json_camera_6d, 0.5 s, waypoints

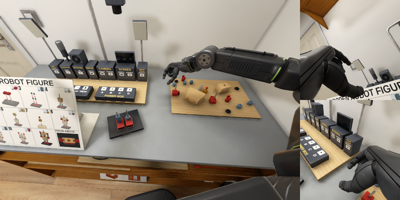R 79 -98 579, -48 72 51, -37 -69 62, 19, tips 13 17 105, 13 62 106, 5 37 62, -9 34 55, -18 33 50. L -440 -57 299, 2 -20 98, 26 95 19, 36, tips 13 -6 104, 13 -73 105, 5 -37 62, -8 -34 55, -18 -33 50. Base. Head -12 48. Camera 1361, 0 -67 -74
{"right": {"position": [0.079, -0.098, 0.579], "rotation": [-0.798, -0.104, -0.594, -0.371, -0.691, 0.620], "gripper": 0.019, "thumb": [0.013, 0.017, 0.105], "index": [0.013, 0.062, 0.106], "middle": [0.005, 0.037, 0.062], "ring": [-0.009, 0.034, 0.055], "little": [-0.018, 0.033, 0.050]}, "left": {"position": [-0.440, -0.057, 0.299], "rotation": [0.966, -0.250, -0.067, 0.258, 0.948, 0.187], "gripper": 0.036, "thumb": [0.013, -0.006, 0.104], "index": [0.013, -0.073, 0.105], "middle": [0.005, -0.037, 0.062], "ring": [-0.008, -0.034, 0.055], "little": [-0.018, -0.033, 0.050]}, "base": [0.000, 0.000, 0.000], "head": [-0.217, 0.837]}

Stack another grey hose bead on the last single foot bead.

{"right": {"position": [0.255, -0.194, 0.646], "rotation": [-0.813, -0.390, -0.432, 0.001, -0.743, 0.670], "gripper": 0.019, "thumb": [0.013, 0.017, 0.105], "index": [0.013, 0.061, 0.106], "middle": [0.005, 0.037, 0.062], "ring": [-0.009, 0.034, 0.055], "little": [-0.018, 0.033, 0.050]}, "left": {"position": [-0.440, -0.057, 0.299], "rotation": [0.966, -0.250, -0.065, 0.258, 0.948, 0.187], "gripper": 0.037, "thumb": [0.013, -0.006, 0.104], "index": [0.013, -0.072, 0.105], "middle": [0.005, -0.037, 0.063], "ring": [-0.008, -0.034, 0.054], "little": [-0.018, -0.033, 0.050]}, "base": [0.000, 0.000, -0.001], "head": [-0.217, 0.837]}
